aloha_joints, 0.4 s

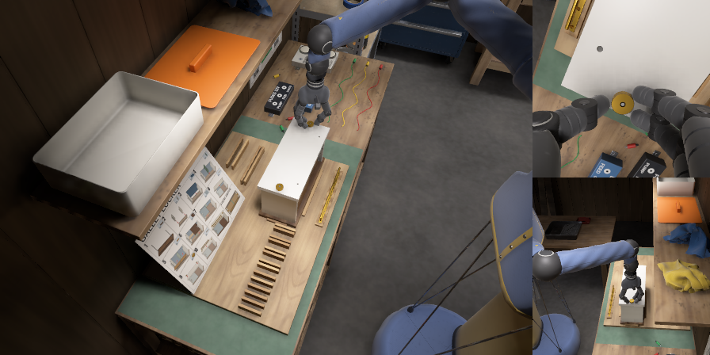R joints 104 59 -116 99 -75 4 115, 738 -489 233, 0 0 -100, 97 24 0, 24, tips 0 -25 177, 15 22 178, -15 22 178. Torso joints 900. Base. Camera 660 635 1332, 14 -59 -79, -98 -21 -1
[1.811, 1.035, -2.027, 1.736, -1.304, 0.075, 2.008, 0.16, 0.000, -0.025, 0.177, 0.015, 0.022, 0.178, -0.015, 0.022, 0.178, 0.900, 0.000, 0.000, 0.000]

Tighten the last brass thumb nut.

[1.861, 1.022, -2.101, 1.740, -1.268, 0.092, 1.214, 0.19, 0.000, -0.027, 0.177, 0.015, 0.025, 0.178, -0.015, 0.024, 0.178, 0.900, 0.000, 0.000, 0.000]
